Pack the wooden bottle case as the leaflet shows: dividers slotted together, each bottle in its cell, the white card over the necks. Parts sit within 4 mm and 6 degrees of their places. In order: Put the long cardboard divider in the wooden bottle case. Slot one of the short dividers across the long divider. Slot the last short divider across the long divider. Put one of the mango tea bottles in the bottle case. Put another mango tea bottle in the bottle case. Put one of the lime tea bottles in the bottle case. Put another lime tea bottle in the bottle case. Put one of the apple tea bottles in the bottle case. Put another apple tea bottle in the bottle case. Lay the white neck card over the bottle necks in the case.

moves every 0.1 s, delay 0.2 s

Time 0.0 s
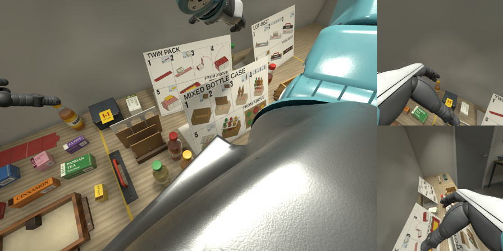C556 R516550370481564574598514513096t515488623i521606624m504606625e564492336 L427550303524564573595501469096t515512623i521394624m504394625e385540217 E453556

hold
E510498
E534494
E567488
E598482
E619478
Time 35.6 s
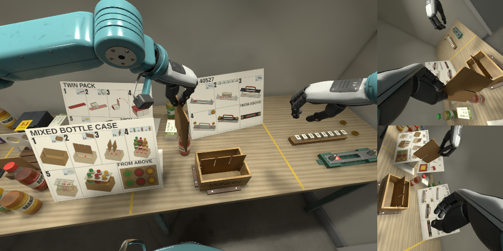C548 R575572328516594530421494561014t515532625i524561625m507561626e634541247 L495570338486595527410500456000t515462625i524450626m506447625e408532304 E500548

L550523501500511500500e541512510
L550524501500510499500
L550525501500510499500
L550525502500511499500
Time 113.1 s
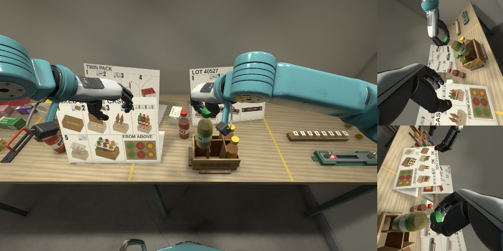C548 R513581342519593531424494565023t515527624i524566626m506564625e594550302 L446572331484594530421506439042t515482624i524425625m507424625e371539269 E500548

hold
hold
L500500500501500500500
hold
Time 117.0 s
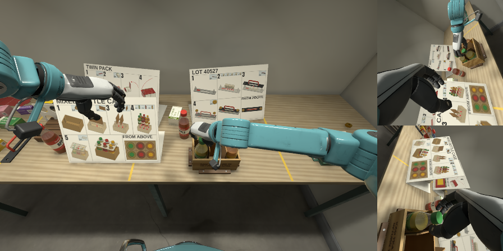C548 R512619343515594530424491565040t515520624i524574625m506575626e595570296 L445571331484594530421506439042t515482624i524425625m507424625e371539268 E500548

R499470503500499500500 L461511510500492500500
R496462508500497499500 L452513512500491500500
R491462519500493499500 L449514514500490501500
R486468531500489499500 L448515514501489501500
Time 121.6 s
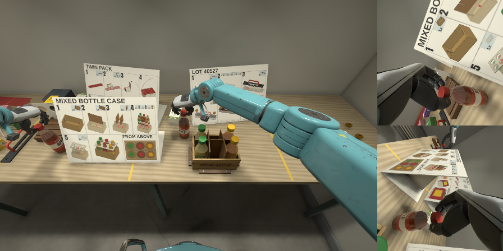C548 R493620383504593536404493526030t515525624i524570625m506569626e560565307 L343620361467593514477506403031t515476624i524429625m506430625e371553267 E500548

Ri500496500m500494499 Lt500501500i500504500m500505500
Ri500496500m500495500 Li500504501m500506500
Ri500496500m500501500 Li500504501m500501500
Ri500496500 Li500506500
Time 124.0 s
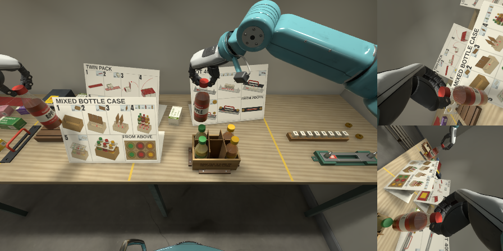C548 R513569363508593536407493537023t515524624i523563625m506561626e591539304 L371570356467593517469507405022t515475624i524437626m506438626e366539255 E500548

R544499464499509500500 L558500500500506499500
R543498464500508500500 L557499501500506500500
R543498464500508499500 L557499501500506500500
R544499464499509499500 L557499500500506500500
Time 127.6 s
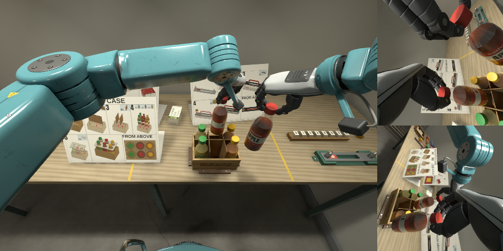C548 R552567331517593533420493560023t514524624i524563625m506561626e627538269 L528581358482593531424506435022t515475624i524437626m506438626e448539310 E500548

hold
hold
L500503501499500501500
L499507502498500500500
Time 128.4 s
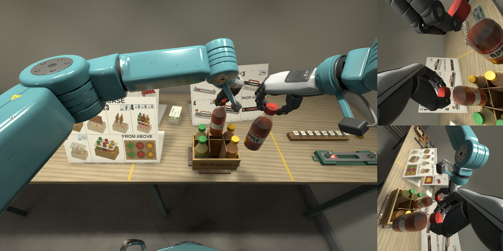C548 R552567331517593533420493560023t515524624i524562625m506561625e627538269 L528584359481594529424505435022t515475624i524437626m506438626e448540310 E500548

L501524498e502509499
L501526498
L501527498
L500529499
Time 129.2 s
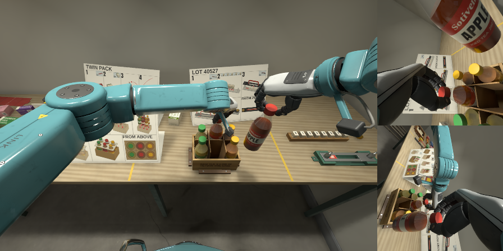C548 R552568331517593532420493560023t515524624i524562625m506561625e627538269 L528608359481594529424505435022t515475624i524437626m506438626e449555309 E500548

L500521500
L500516500
L500508500
L500502499
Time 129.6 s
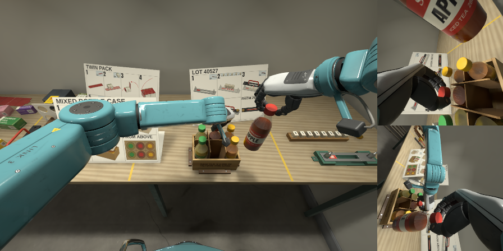C548 R552568331517593533420493560023t515524624i524562625m506561625e627538269 L528618359481594529424505435022t515475624i524437626m506438626e450561307 E500548

hold
hold
hold
L500501500t500492499i499504499m500504499
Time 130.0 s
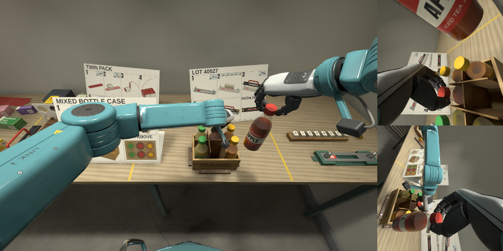C548 R552568331517593533420493560023t515524624i524562625m506561625e627538269 L528619359481594529424505435022t515475624i524437626m506438626e450562307 E500548

Lt501500500i500500501m500501500
Rt502514497 Lt500501500i500499500m500499500
Lt500501500i500498500m500498500
Lt500502500i500498500m500498500
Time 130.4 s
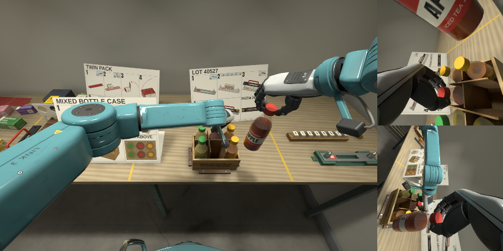C548 R552568331517593533420493560023t515524624i524562625m506561625e627538269 L528619359481594529424505435025t515477625i524436626m506437626e450562307 E500548

Lt500502500i500497500m500497500
Lt500507499i500491499m500488499
Lt500505499
Lt500502500m500493500
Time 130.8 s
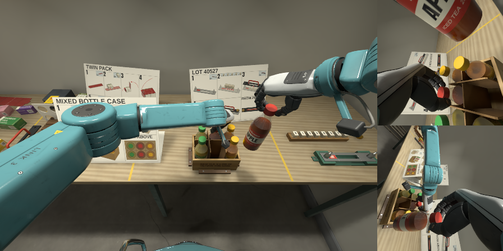C548 R552568331517593533420493560023t516524624i524563625m506561625e627538269 L528619359481594529424505435030t515478625i524433626m506434626e450562307 E500548

Li500498500m500499500
L500493500
L500480500
Rt499514496 L495468499
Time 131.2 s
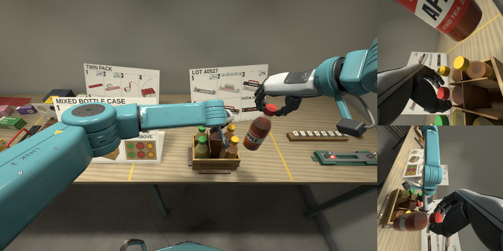C548 R552568331517593533420493560023t516524624i524563625m506561625e627538269 L528619358481594529424505435042t515482624i524425625m506425625e450562307 E500548

L486461496
R493500503500501500500 L473464491
R481500508 L461470487500501500500e455483504
R468501514500502500500 L452477484e447486500
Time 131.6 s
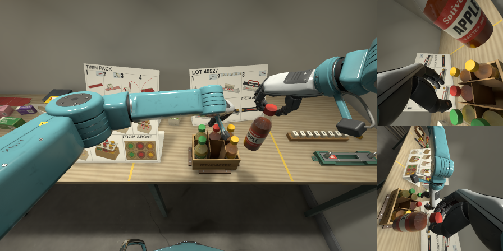C548 R552568331517593533420493560023t516524624i524563625m506561625e627538269 L524606357481594529424505435042t515482625i524425625m506425625e446557309 E500548

R460501518500503500500 L449479484e446487496
R458503519500503500500 L449480483499501500500e447488492
R459504518500503500500 L449480483e449486488
R466510515 L449480483
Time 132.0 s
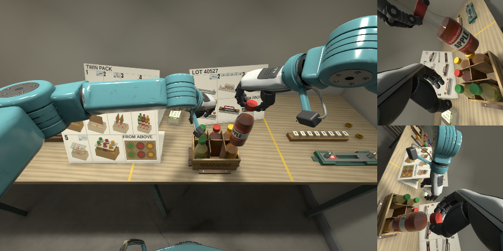C548 R539569337518593532422494563023t515524624i524563625m506561625e619538282 L506596351482594530423506436042t515482625i524425625m506425625e426551309 E500548

R478520509501501500500 L449479483
R490526504 L449480483500501500500
R497526500 L450480483
R500518499 L450479483
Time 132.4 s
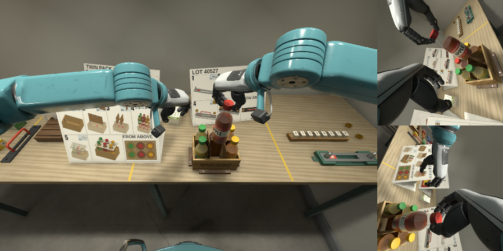C548 R527577343519593531424494565023t515524624i524563625m506561625e607541295 L482586343483594530422506437042t515482625i524425625m506425625e400545300 E500548

R501508499 L449480483499501500500
R500501500 L449480483
L449479483
L454481485e468490455
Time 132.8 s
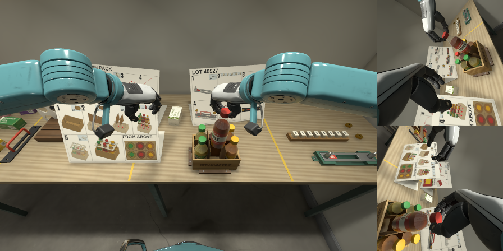C548 R527582343519593532424493565023t515524624i524563625m506561625e607544294 L464579337484594530421506438042t515482625i524425625m506425625e385542289 E500548

L463485488500501500500e478491462
L476490492
L489496497
L497499500
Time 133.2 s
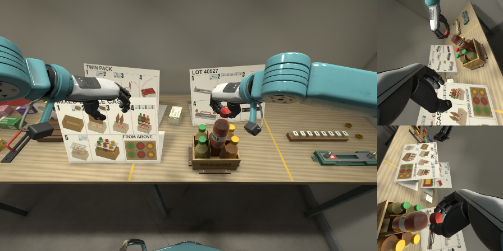C548 R527582343519593532424493565023t515524624i524563625m506561625e607544295 L446571331484594531421507439042t515482625i524425625m506425625e371538268 E500548

hold
hold
R500499499
hold
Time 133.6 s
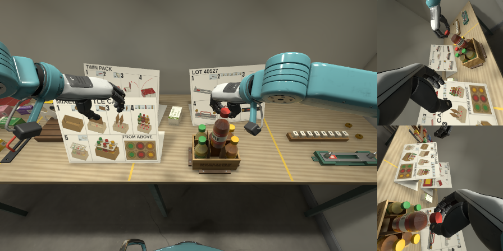C548 R527582343519593532424493565023t515524624i524563625m506561625e607544294 L445571331484594531421506439042t515482625i524425625m506425625e370538267 E500548

R501501500499500500500
R502504502497500501500
R502508502497500501500
R501512501498500501500
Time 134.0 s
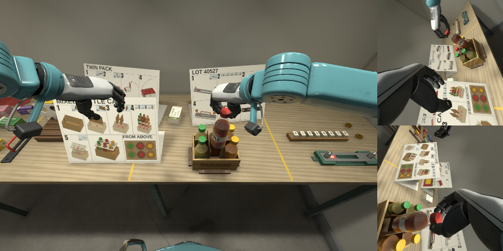C548 R527583343518594530424494565023t515524624i524563625m506561625e607545294 L445571331484594531421506439042t515482625i524425625m506425625e371538267 E500548

R500516500
R500519500
R500522500
R500526500
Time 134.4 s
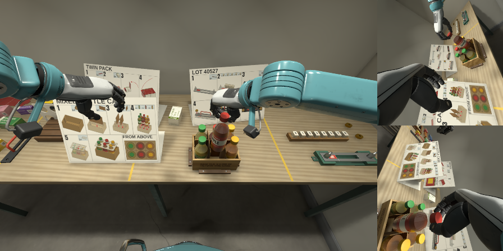C548 R527588343517594528424494565023t515524624i524563625m506561625e607547294 L445571331484594531421506439042t515482625i524425625m506425625e370538267 E500548

R499528500
R499528500e498511499
R499528500
R500530500
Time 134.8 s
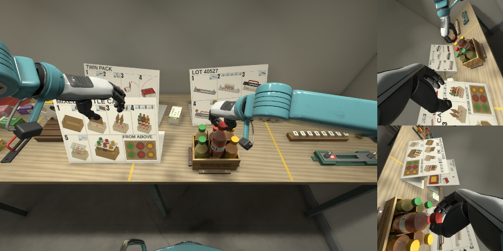C548 R527599343517594528424495565023t515524624i524563625m506561625e607553293 L445571331484594531421506439042t515482625i524425625m506425625e370538267 E500548

R500530500
R500528500
R500524500
R500519499
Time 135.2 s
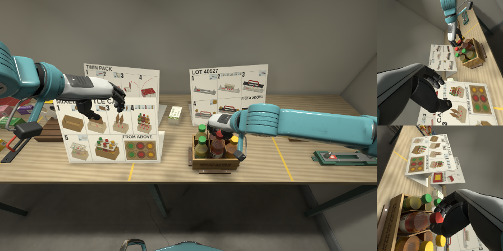C548 R527612344517594528424495565023t515524624i524563625m506561625e606559292 L445571331484594531421506439042t515482625i524425625m506425625e370538267 E500548

R500512499
hold
R500500500
hold
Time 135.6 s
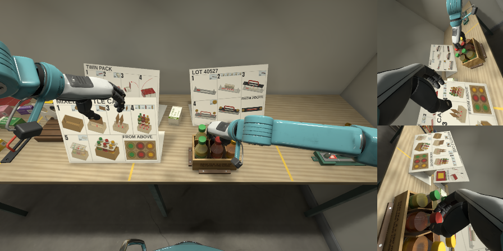C548 R527619343517594529424494565023t515524624i524562625m506561625e606563291 L445571331484594531421506439042t515482625i524425625m506425625e370538268 E500548

hold
R500501500t500507499i499497499m500496499
Rt500501500i500499500m500499500
R500500499t500499500i500501500m500501500
Rt500499500i500502500m500502500
Rt500498500i500503500m500502500
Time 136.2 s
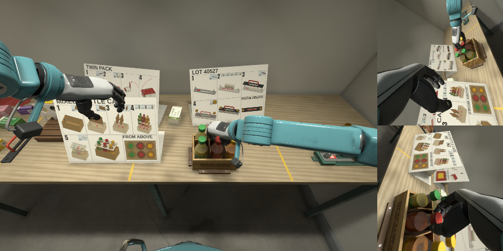C548 R527619344517594529424494565024t515523624i524563625m506561625e606563291 L445571331484594531421506439042t515482625i524425625m506425625e370538268 E500548

Rt500498500i500503500m500503500
Rt500493500i500510500m500513499
Rt500496500m500514499
Rt500499500m500508500
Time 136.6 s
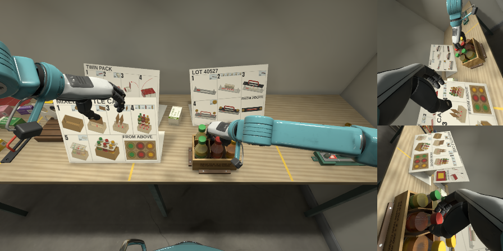C548 R527619343517594528424494565030t515520624i524567625m506565625e606563291 L445571331484594531421506439042t515482625i524425625m506425625e371538268 E500548

hold
R500493501
R500482500m500499500
R502469499
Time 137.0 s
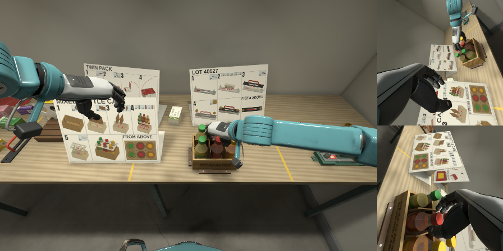C548 R527619343517594528424495565042t515518624i524575625m507576625e606563291 L445571331484594531421506439042t515482625i524425625m506425625e371538268 E500548

R506460497i499500500e508476501
R514456493500499500500e515471495
R522455489
R529456486500498500500
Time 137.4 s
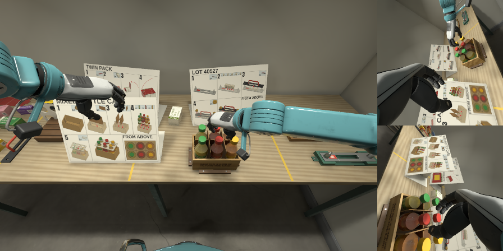C548 R529605343517594529424494565042t515518624i524575625m507575625e608557291 L445571331484594531421506439042t515482625i524425625m506425625e371538268 E500548

R531457485500498500500
R532457484500498500500
R531457484500498500500
R528462486
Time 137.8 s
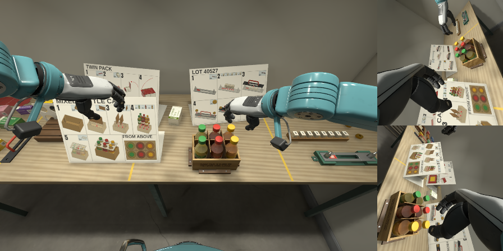C548 R540587337516594530422494562042t515518624i523575625m507575625e618546283 L445571331484594531421506439042t515482625i524425625m506425625e370538268 E500548

R523469489500499499500
R516480493500499499500
R507491497
hold
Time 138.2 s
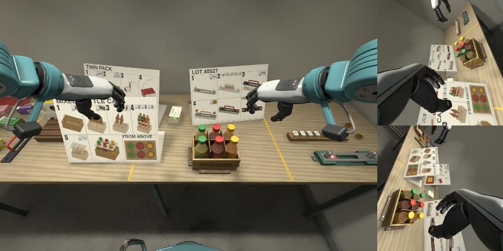C548 R551572331516594531421494561042t515518624i523575625m507575625e626539271 L445571331484594531421506439042t515482625i524425625m506425625e370538268 E500548

hold
hold
hold
B500503500
B501507500
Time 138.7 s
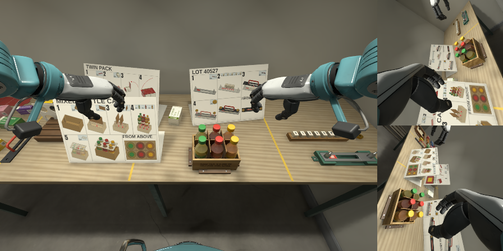C548 R552571331516594530421494561042t515518624i523575625m507575625e627538269 L445571331484594531421506439042t515482625i524425625m506425625e371538268 E500548

B502512500
B502517500
B503522500
B504526500
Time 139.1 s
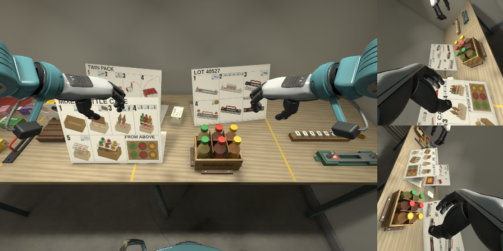C548 R552571331516594530421494561042t515518624i523575625m507575625e627538269 L445571331484594531421506439042t515482625i524425625m506425625e370538267 E500548

B504531500
B504536500
B505540501
B506544501
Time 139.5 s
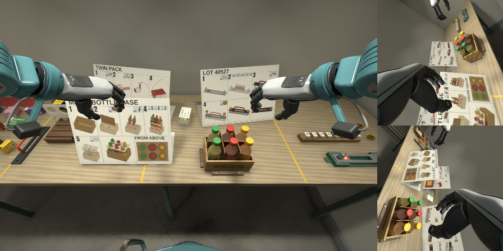C548 R552571331516594530421494561042t515518624i523575625m507575625e629538269 L445571331484594531421506439042t515482625i524425625m506425625e372538267 E500548

B506548500
B507551500
B507554500
B508558500
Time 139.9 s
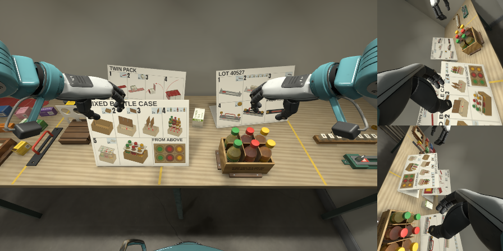C548 R552571331516594530421494561042t515518624i523575625m507575625e627538269 L445571331484594531421506439042t515482625i524425625m506425625e370538268 E500548

B508561500
B508564501
B508566501
B509568500
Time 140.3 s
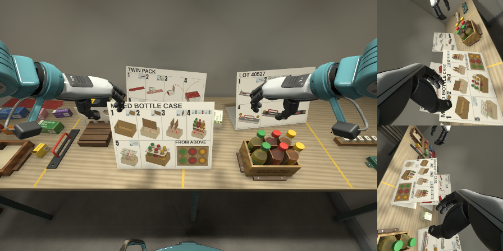C548 R552571331516594530421494561042t515518624i523575625m507575625e631538269 L445571331484594531421506439042t515482625i524425625m506425625e374538267 E500548

B509570500
B510572501
B510573501
B510573500
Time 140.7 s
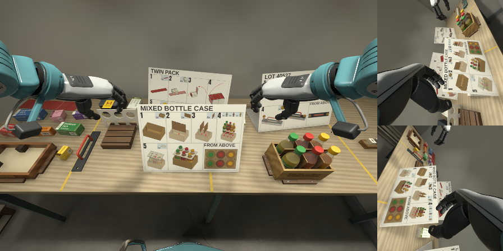C548 R552571331516594530421494561042t515518624i523575625m507575625e631538269 L445571331484594531421506439042t515482625i524425625m506425625e374538267 E500548

B509574500
B509574500
B510574501
B510573501
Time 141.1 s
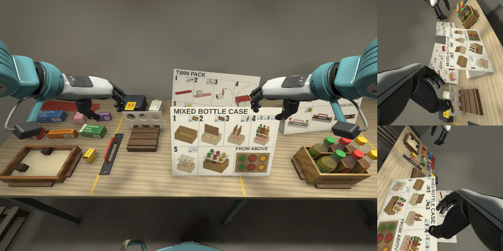C548 R552571331516594530421494561042t515518624i523575625m507575625e631538269 L445571331484594531421506439042t515482625i524425625m506425625e374538267 E500548

B509573500
R501500500 B509572500
B509570500
B509568501
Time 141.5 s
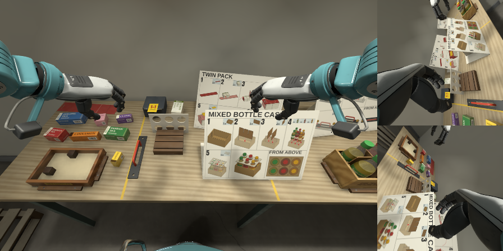C548 R552571331516594530421494561042t515518624i523575625m507575625e631538269 L445571331484594530421506439042t515482625i524425625m506425625e374538267 E500548

B509566501
B509563500
B508561500
B507558500
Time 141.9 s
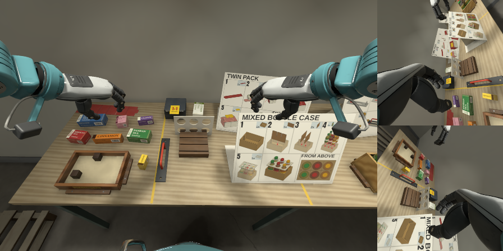C548 R552571331516594530421494561042t515518624i523575625m507575625e631538269 L445571331484594531421506439042t515482625i524425625m506425625e374538267 E500548

B507555500
B507551500
B506548501
B506544501
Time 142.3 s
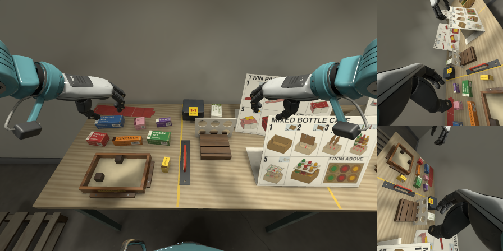C548 R552571331516594530421494561042t515518624i523575625m507575625e630538269 L445571331484594531421506439042t515482625i524425625m506425625e374538267 E500548

B505539500
B504535500
B504531500
B504526500
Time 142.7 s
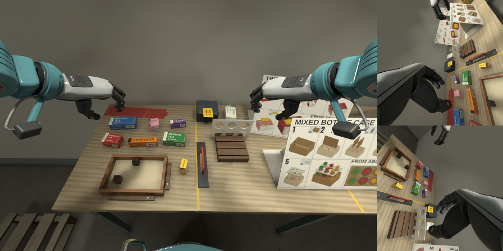C548 R552571331516594530421494561042t515518624i523575625m507575625e630538269 L445571331484594531421506439042t515482625i524425625m506425625e373538267 E500548

B503521500
B502517500
B501512500
B501507500
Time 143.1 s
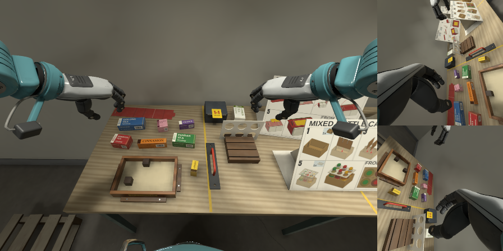C548 R552571331516594530421494561042t515518624i523575625m507575625e628538269 L445571331484594531421506439042t515482625i524425625m506425625e372538267 E500548

hold
hold
hold
hold
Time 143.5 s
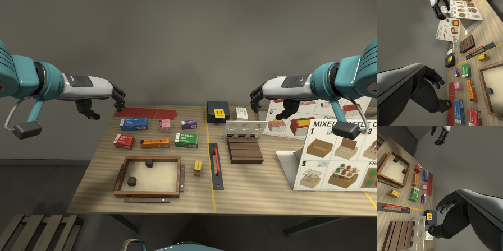C548 R552571331516594530421494561042t515518624i523575625m507575625e627538269 L445571331484594531421506439042t515482625i524425625m506425625e371538267 E500548

hold
hold
hold
R497509509501505498500t500501500m500499500
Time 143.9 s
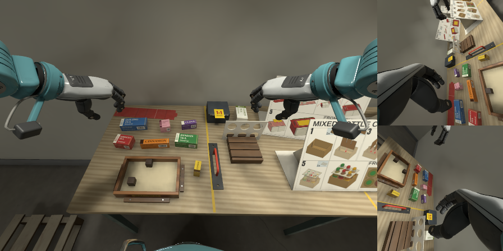C548 R552571331516594530421494561042t515518624i523575625m507575625e627538269 L445571331484594531421506439042t515482625i524425625m506425625e371538268 E500548

R493518518501511495500t500507500i500494500m500494500
R489525525501515493500t500512500i500489500m500488500
R489527528501517492500t500511500i500489500m500489500
R489528528502517492500t501504500i500499500m500498500
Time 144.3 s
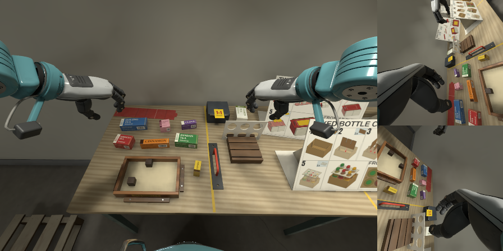C548 R550577337525592528429498570030t515524624i524569625m507569625e622540278 L445571331484594531421506439042t515482625i524425625m506425625e371538268 E500548

R489528528502517492500i500499500m500499500
R489528528502518492500m500499500
R489529529502518492500t500505499i500496500m500496499
R489530530502517492500t500502500i500498500m500498500
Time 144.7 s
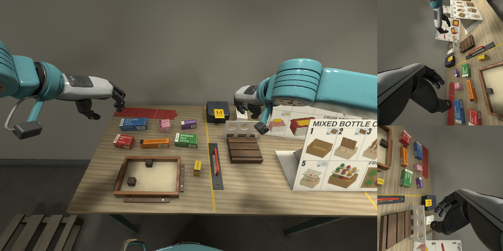C548 R547587347540589523446503584021t515529624i524565625m507565625e612544290 L445571331484594531421506439042t515482625i524425625m506425625e370538268 E500548

R490532530502517492500t500503500m500499500e456513525
R491533529502516492500t500507498i500497499m500496499e456513521
R492534529502515493500t500501500i500499500m500499500e456515517
R493534527502514494500t499498500m500501500
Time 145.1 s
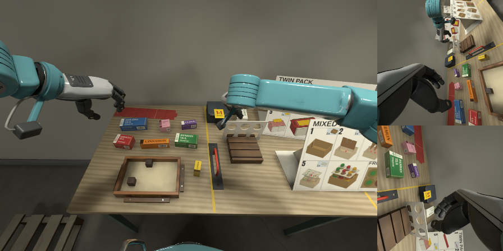C548 R543601360556582511472506596013t516533624i524562625m507561625e590551304 L445571331484594531421506439042t515482625i524425625m506425625e371538268 E500548

R494534525502512495500m500502501
R495534524502510495500
R496534524501510495500t500499501
R497531521501509496500
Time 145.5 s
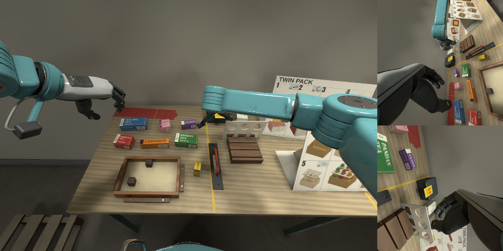C548 R540615371564577502490505599015t515532624i524562625m507562625e573559308 L445571331484594531421506439042t515482625i524425625m506425625e371538268 E500548

R498526518501507497500
R499516511
R500507504
hold
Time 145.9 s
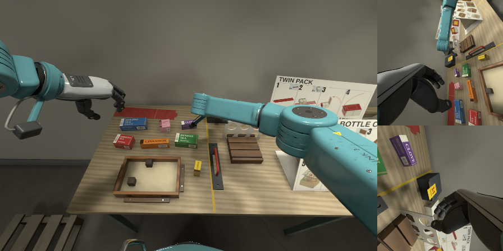C548 R540625377567574496501505600016t515531625i524562625m507562625e560564308 L445571331484594531421506439042t515482625i524425625m506425625e371538268 E500548

R501501500500500500500
hold
hold
R505505500
